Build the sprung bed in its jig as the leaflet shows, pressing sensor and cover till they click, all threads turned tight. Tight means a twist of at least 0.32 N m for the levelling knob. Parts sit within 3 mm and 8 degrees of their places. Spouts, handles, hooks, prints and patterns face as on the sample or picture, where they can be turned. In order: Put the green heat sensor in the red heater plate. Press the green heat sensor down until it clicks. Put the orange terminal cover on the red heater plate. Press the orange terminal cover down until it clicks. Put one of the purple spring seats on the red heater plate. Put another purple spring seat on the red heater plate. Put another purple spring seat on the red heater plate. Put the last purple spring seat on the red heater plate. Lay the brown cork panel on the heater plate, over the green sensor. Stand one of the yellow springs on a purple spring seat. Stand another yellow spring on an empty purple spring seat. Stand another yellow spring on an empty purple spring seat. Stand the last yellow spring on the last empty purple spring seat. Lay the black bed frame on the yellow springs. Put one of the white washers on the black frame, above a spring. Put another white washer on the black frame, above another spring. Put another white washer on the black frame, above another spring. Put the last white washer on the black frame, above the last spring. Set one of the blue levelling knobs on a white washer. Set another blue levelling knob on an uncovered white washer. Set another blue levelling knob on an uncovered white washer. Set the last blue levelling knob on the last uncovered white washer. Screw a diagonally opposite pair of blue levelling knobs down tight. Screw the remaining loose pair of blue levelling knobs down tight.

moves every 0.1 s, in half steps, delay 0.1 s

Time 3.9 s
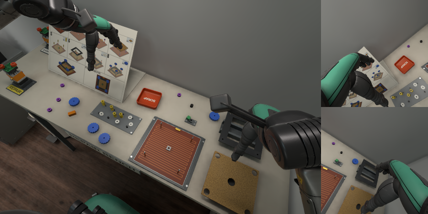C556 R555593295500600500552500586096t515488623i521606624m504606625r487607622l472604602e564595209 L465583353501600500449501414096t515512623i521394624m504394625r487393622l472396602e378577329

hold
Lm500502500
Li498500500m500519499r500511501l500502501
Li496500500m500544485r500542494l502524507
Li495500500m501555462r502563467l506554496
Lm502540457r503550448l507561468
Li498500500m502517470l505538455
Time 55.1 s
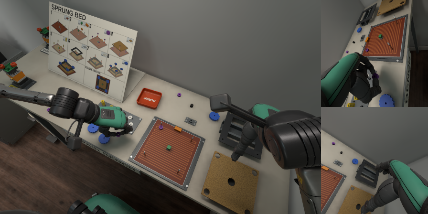C556 R555592295500600500552500586096t515488623i521606624m504606625r487607622l472604602e564595209 L474639315499600500403499476004t518467606i519441609m507455565r490458558l478459552e364594324

L587498447
L580498451
L560498461
L539498475
L519498488t499498499i501506496r500499499
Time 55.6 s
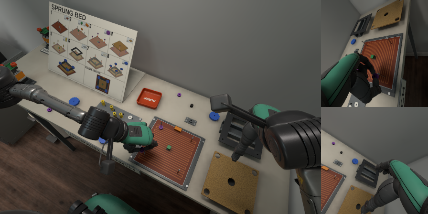C556 R555593295500600500552500586096t515488623i521606624m504606625r487607622l472604602e564595209 L494639302499600500403499476004t518467606i519441609m507455565r490458558l478459552e392598331

hold
hold
hold
hold
L499500501504500502500
L499502501510500505500
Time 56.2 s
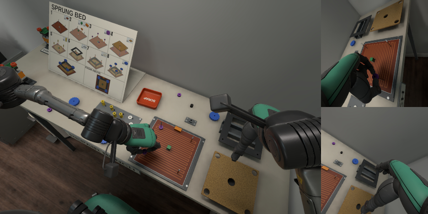C556 R555593295500600500552500586096t515488623i521606624m504606625r487607622l472604602e564595209 L495639301499600500403499476004t518467607i519441608m507455565r490457557l478459552e395599331

L499504501
L500506500504500502500
L500510500
L500510500
L500506500
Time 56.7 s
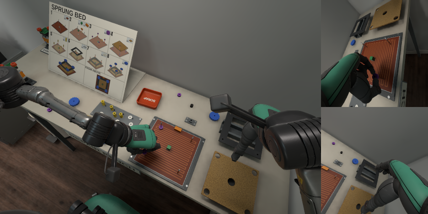C556 R555593295500600500552500586096t515488623i521606624m504606625r487607622l472604602e564595209 L495640302497600505403498476004t518467607i519441608m507455565r490457557l478459552e396599331

L500502500
hold
hold
L500510500
L500522500e499502499
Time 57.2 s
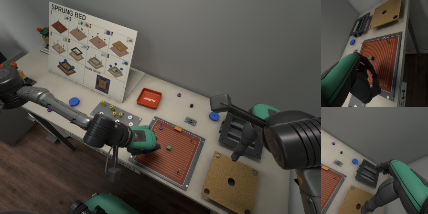C556 R555592295500600500552500586096t515488623i521606624m504606625r487607622l472604602e564595209 L495642302497600505403498476004t518467607i519441608m507455565r490457557l478459552e396599331

L500532500
L499534501
L499532499
L499524499i500504498
L500514500t500499500i500502500
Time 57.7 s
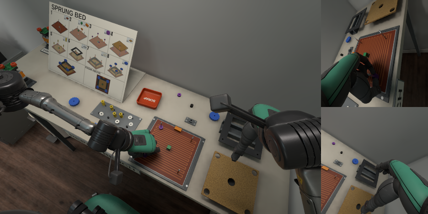C556 R555593295500600500552500586096t515488623i521606624m504606625r487607622l472604602e564595209 L495650302497600505403498476004t518467607i518441608m507455565r490457557l478459552e396602330

L500504500t500501500i500499500
Lt500502500
Lt500502500i500498499
Lt500503500i500497499
Lt500505500i500493500m500500501r500501501l500500501
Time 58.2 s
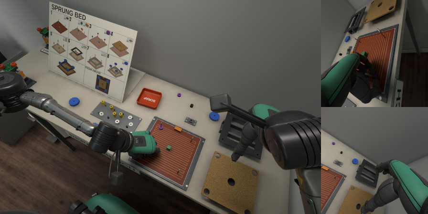C556 R555592295500600500552500586096t515488623i521606624m504606625r487607622l472604602e564595209 L495651302497600505403498476007t518470607i518439608m507455565r490457557l478459552e396603330

Li499493500m500501505r500502503
Li499496500m500501507r500503504l501503503
Lm500501507r500501506l501502505
L500496500
L500482500r500499503
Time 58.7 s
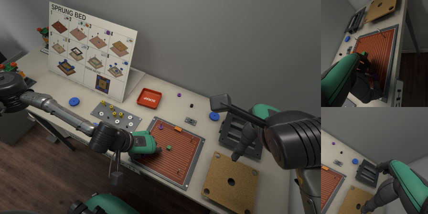C556 R555593295500600500552500586096t515488623i521606624m504606625r487607622l472604602e564595209 L495651302497600505403498476015t518474607i517433608m507456572r490460563l479461557e396603330

L494464503m500500501r500500502l500500502
L473450512r500500502
L448448523
L424466535
L408486542497500500500
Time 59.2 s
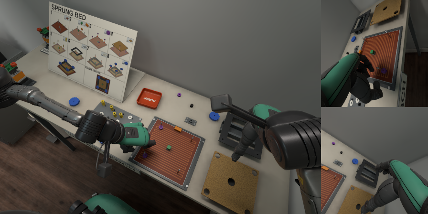C556 R555593295499600500551500586096t515488623i521606624m504606625r487607622l472604602e564595209 L488641305497600505403499476015t518474607i517433608m507457574r490460566l479461559e389598331

L399498544e374476464
L399500544499500499500e377470450
L402500544
L402500544497500500500
L401500546
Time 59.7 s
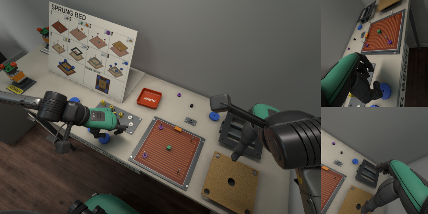C556 R555593295499600500551500586096t515488623i521606624m504606625r487607622l472604602e564595209 L462640317498600504403500476015t518474607i517433608m507457574r490460566l479461559e357592320

L401498546
L401500546499500499500
L401500546
L399500544
L401500546499500501500
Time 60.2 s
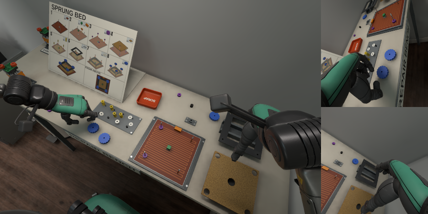C556 R555592295499600500552500586096t515488623i521606624m504606625r487607622l472604602e564595209 L435640329500600503403500476015t518474607i517433608m507457574r490460566l479461559e335584297

L401500546497500500500e471488434
L401500546
L401500546
L402504544499502501500
L412512541
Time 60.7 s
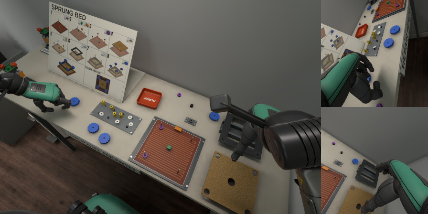C556 R555592295499600500551500586096t515488623i521606624m504606625r487607622l472604602e564595209 L409640342500600502403501475015t518474607i517433608m507457574r490460566l479461559e327579280

L425520534499500499500
L450528522500500500500
L474530510
L493520504
hold
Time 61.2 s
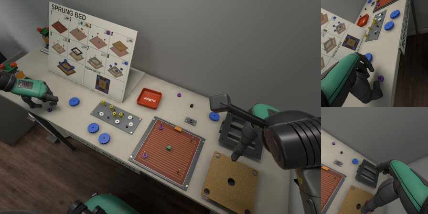C556 R555592295500600500552500586096t515488623i521606624m504606625r487607622l472604602e564595209 L395646348501600501403501476015t518474607i517433608m507457574r490460566l479461559e326579277

hold
hold
L500514497
L499528496
L500530497
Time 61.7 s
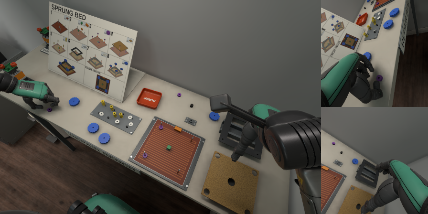C556 R555592295500600500552500586096t515488623i521606624m504606625r487607622l472604602e564595209 L395648348500600501403500476015t518474607i517433608m507457574r490460566l479461559e326579277

L500524500
L500516500
Le500506500
hold
Lt500497500i501503500
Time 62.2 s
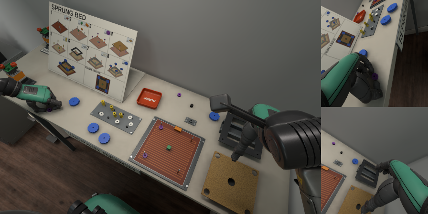C556 R555593295500600500552500586096t515488623i521606624m504606625r487607622l472604602e564595209 L395653348500600501403501476015t518474607i517433608m507457574r490460566l479461559e327580278

Lt500494499i501505500
hold
Lt500497500i500505500
Li500505500
Lt500499500i500505500
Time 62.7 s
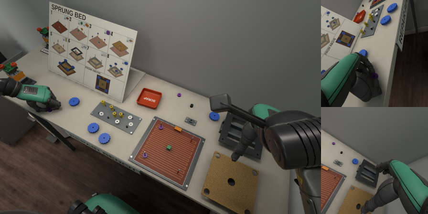C556 R555592295500600500552500586096t515488623i521606624m504606625r487607622l472604602e564595209 L395653348500600501403500476006t518469606i518439608m507457574r490460566l479461559e327580278

Lt500501500i500501500
Lt500499499i500501499m500500499r500500499
Lt500497498i500502498m500500497r500500497l501500498
hold
Lt500497499i501504499m500500497r500500497l501500497
Lm500500497r500500497
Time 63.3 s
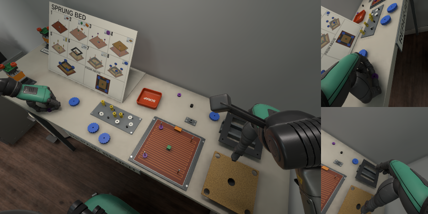C556 R555592295500600500552500586096t515488623i521606624m504606625r487607622l472604602e564595209 L395653348500600501403500476004t518467606i518440607m507456571r490460564l479461558e327580278

Li501505498m500500497r500500497l500500497
L499496499m500500497r500500497
L500480500
L504460499m500500497r500499498l500499499
L520436492
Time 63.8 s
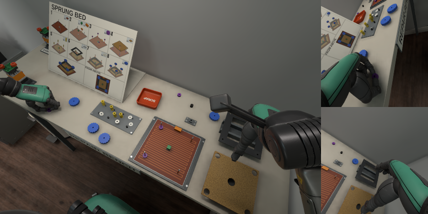C556 R555593295500600500552500586096t515488623i521606624m504606625r487607622l472604602e564595209 L395651348500600501403501476004t518467606i518441608m507456567r490460560l479461554e327580278

L539422483
L568438473m500499499r499499499l500499499
L593466465
L606488462
L608496460
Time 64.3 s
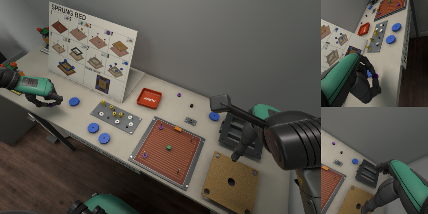C556 R555592295500600500552500586096t515488623i521606624m504606625r487607622l472604602e564595209 L408637342500600502403500476004t518467606i518441608m507456564r490458558l479460553e327579279

L608500460
L608500460
L608498457
L606498456
L605500454
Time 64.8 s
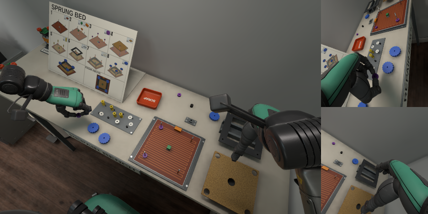C556 R555592295500600500552500586096t515488623i521606624m504606625r487607622l472604602e564595209 L437636332500600501403500476004t518467606i518441608m507455564r490458558l478459553e335583297

L605500454e577530586
L605500452
L605498452
L602500449
L601500447
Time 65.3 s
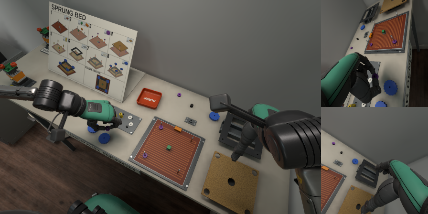C556 R555592295500600500552500586096t515488623i521606624m504606625r487607622l472604602e564595209 L465636319500600501403500476004t518467606i518441608m507455564r490458558l478459553e357592320

L603500446e618516548
L601498444500500497500
L601498444
L601498444
L601498444e626504501
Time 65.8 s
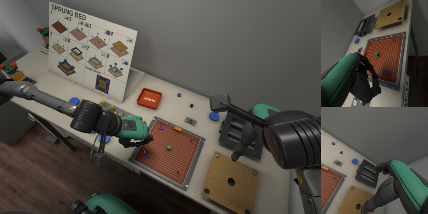C556 R555593295500600500552500586096t515488623i521606624m504606625r487607622l472604602e564595209 L492636305501600501403501476004t518467606i518441608m507455564r490458558l478459553e389597331

L600500446e619500490
L597502449e611502482
L590504452e599502474
L565512464
L538514479
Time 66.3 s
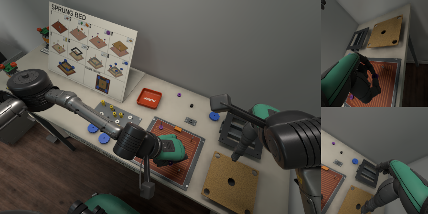C556 R555593295500600500552500586096t515488623i521606624m504606625r487607622l472604602e564595209 L518637291500600500403500476004t518467606i518441608m507455564r490458558l478459553e421597328

L516510491
L504504499
hold
hold
hold
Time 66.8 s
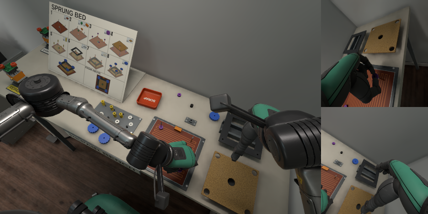C556 R555593295500600500551500586096t515488623i521606624m504606625r487607622l472604602e564595209 L524639288501600501403501476004t518467606i518441608m507455564r490458558l478459553e426599325

L500504500
L499508501
L499512501
L500510500
L500506500
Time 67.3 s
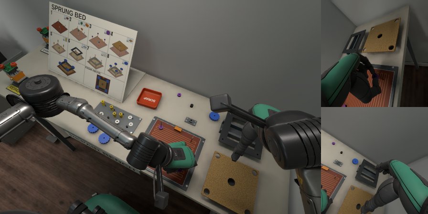C556 R555593295500600500552500586096t515488623i521606624m504606625r487607622l472604602e564595209 L524641288501600501403501476004t518467606i518441608m507455564r490458558l478459553e425599325

hold
hold
hold
L500510500
L500522500
L500532500
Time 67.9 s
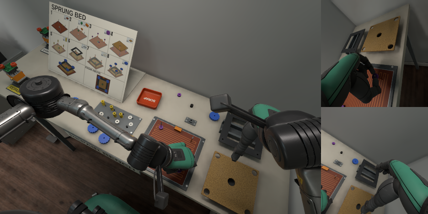C556 R555592295500600500552500586096t515488623i521606624m504606625r487607622l472604602e564595209 L524643288501600501403501476004t518467606i518441608m507455564r490458558l478459553e425600325

L500536500
L499532499
L500524500t500499500
L500512500i500501499
Lt500501500i500499500
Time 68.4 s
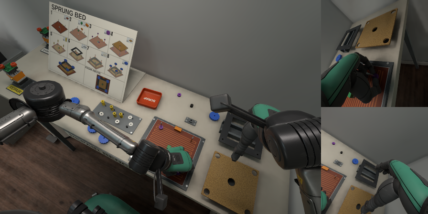C556 R555593295500600500552500586096t515488623i521606624m504606625r487607622l472604602e564595209 L524651288501600500403501476004t518467607i518441608m507455564r490458558l478459553e425604324

Lt500501499i500498500
Lt500502500i500498500
Lt500503501i500498500
Lt499506501i499494500m500500502r500500501l500500501
Lt499504500i499494500m500501505r500501504l500501504
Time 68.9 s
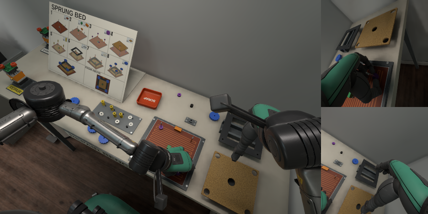C556 R555593295499600500552500586096t515488623i521606624m504606625r487607622l472604602e564595209 L524651288501600501403501476009t518470607i518438608m507455564r490458558l478459553e425605324

Lm500500506r500501504
Lm500500506r500500504l500500503
L499498501m500500505r500499503l500500502
L497484506500498500500r500500502
L495468515500496500500r500500502l501500502
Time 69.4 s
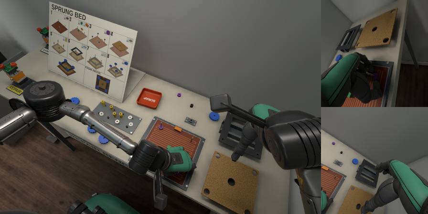C556 R555593295499600500552500586096t515488623i521606624m504606625r487607622l472604602e564595209 L523651288501600501403501476014t517474607i517432608m507456573r490459563l478460557e425605324

L484464545500492500500e477474516
L473466577500486500500l501500501
L468466598500482500500r500501501l500501501
L465466603500482500500
L465466603500482500500
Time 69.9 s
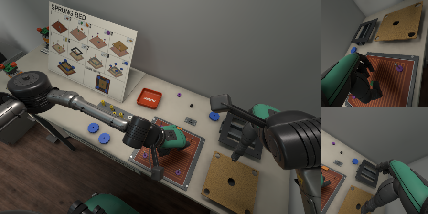C556 R555593295499600500552500586096t515488623i521606624m504606625r487607622l472604602e564595209 L518641306501600501406502465015t517474607i517432608m507456574r490459566l478461559e417599328

L465466603500482500500
L466466602500482503500e457476510
L465466603500480503500e460476507
L465466603500480500500e464480506
L465468601500482500500e470486503
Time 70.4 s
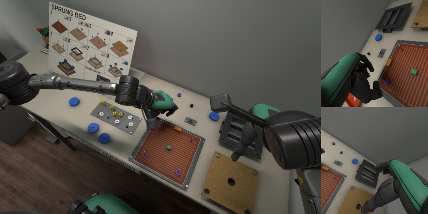C556 R555592295499600500552500586096t515488623i521606624m504606625r487607622l472604602e564595209 L509632333501600500414501450015t517474607i517432608m507456574r490460566l478461560e404594331

L467468596500482500500e477486502
L471468589500484500500e483480502
L476478568500488500500e487490501
L485484546503492500500e493494501
L493492522
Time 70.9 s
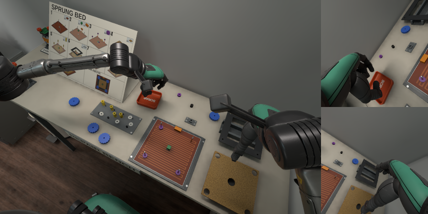C556 R555592295500600500552500586096t515488623i521606624m504606625r487607622l472604602e564595209 L501625356501600500421501438015t517474607i517432608m507456574r490460566l478461560e398591332

L497496506500498500500
hold
hold
L500500500 B500501499
B501509491
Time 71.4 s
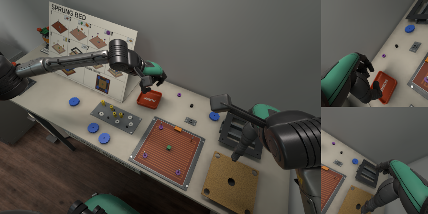C556 R555592295500600500552500586096t515488623i521606624m504606625r487607622l472604602e564595209 L501624357501600500422501437015t517474607i517432608m507456574r490460566l478461560e397590332

B503524478
B506539465
B507547457
B507546457
B506538465
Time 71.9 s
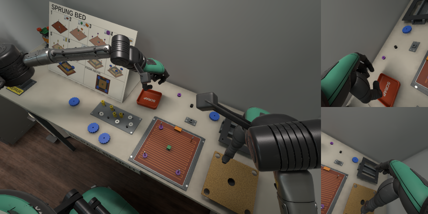C556 R549592294500600500560500580096t515488623i521606624m504606625r487607622l472604602e552595207 L502624361501600500416501446015t517474607i517432608m507456574r490460566l478461560e397590345

B504522479
hold
hold
hold
hold
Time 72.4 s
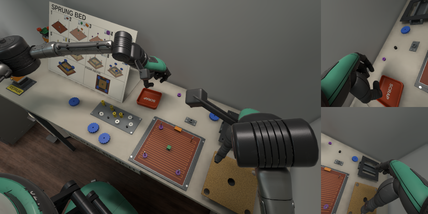C556 R547593292499600500565500576096t515488623i521606624m504606625r487607622l472604602e543595206 L504624362501600500413501450015t517474607i517432608m507456574r490460566l478461560e397590354

hold
hold
hold
hold
hold
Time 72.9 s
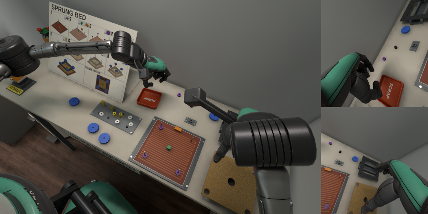C556 R547593293500600500565500576096t515488623i521606624m504606625r487607622l472604602e543595206 L503624363501600500413501450015t517474607i517432608m507456574r490460566l478461560e397590354

hold
hold
R497500503
R493504504501498504500
R486508508505496509500e499502493
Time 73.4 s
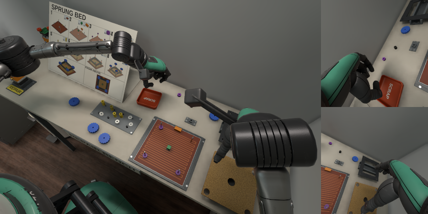C556 R546593293499600500564500576096t515488623i521606624m504606625r487607622l472604602e543595206 L503624363501600500413501450015t517474607i517432608m507456574r490460566l478461560e397590354

R475512515508496514500e499500490
R465516518511494520500e499502487
R455520522513492529500e499504484
R445520523514494536500e498504483
R435518524515494543500e498504480
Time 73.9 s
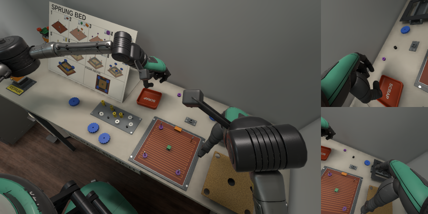C556 R537597298480598508560505580096t515488623i521606624m504606625r487607622l472604602e542596204 L503624363501600500413501450015t517474607i517432608m507456574r490460566l478461560e397590354

R425514525518496552500e497502476
R418508524519498562500e495504474
R416498521517504571500e494504473
R417488517514508580500e494504470
R424474516512512587500e494502467
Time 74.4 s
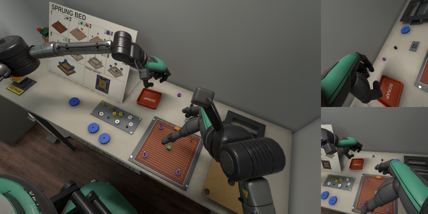C556 R514598305433571522551523583096t515488623i521606624m504606625r487607622l472604602e541597198 L503624363501600500413501450015t517474607i517432608m507456574r490460566l478461560e397590354

R439462516508518597500e493500466
R457452518504526605500e491500464
R482444519500532612500e490498463
R515444522494538617500e490498466
R544446524490542624500e490496468
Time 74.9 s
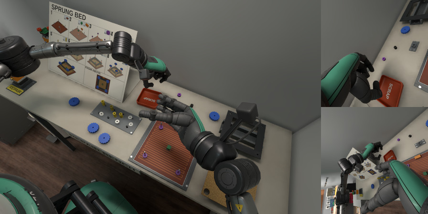C556 R502583311410491543529559575096t515488623i521606624m504606625r487607622l472604602e539597189 L503624363501600500413501450015t517474607i517432608m507456574r490460566l478461560e397590354

R573454525485544628500e491498473
R595462526485544631500e494500481
R607470524485542634500e496502490
R608478523485538640500
R601484521489530644500
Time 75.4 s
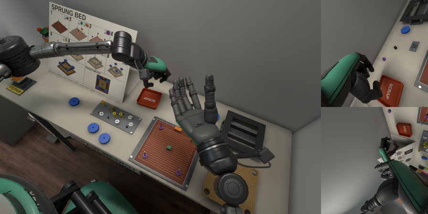C556 R528570318490431572470571564096t515488623i521606624m504606625r487607622l472604602e537596184 L503624363501600500413501450015t517474607i517432608m507456574r490460566l478461560e397590354

R583488522493524646500
R563492524496516646500
R537498528496510643500
R514506530493508637500e514496553
R495518530489508627500e514482550
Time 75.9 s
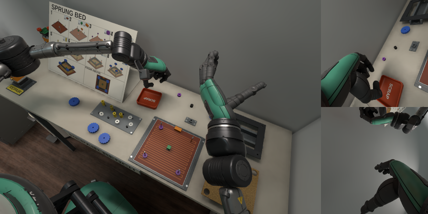C556 R548571325569485571428499570096t515488623i521606624m504606625r487607622l472604602e540598191 L503624363501600500413501450015t517474607i517432608m507456574r490460566l478461560e397590354

R486532521484512618500e511470544
R484544509477520611500e510464534
R489554494471526601500e508462526
R494560479468532589500e504462519
R499558463466538581500e501460507
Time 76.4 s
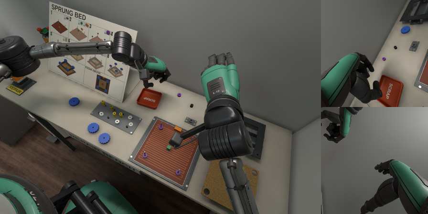C556 R545585327554566553470457585096t515488623i521606624m504606625r487607622l472604602e543590202 L503624363501600500413501450015t517474607i517432608m507456574r490460566l478461560e398590354

R500552453468542571500e500462503
R501544448468542560500e500472497
R501536448470538550500e500480497
R502526452474534540500e499480496
R499522457478530532500e499484496
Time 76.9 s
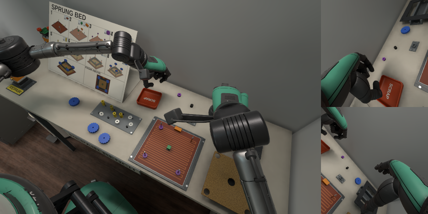C556 R544599313517597515523481595096t515488623i521606624m504606625r487607622l472604602e543582202 L503624363501600500413501450015t517474607i517432608m507456574r490460566l478461560e397590354

R499514463482524525500e499486496
R497510470485518519500e499488496
R498504480490512512500
R499502490495506507500
R500502497499502501500
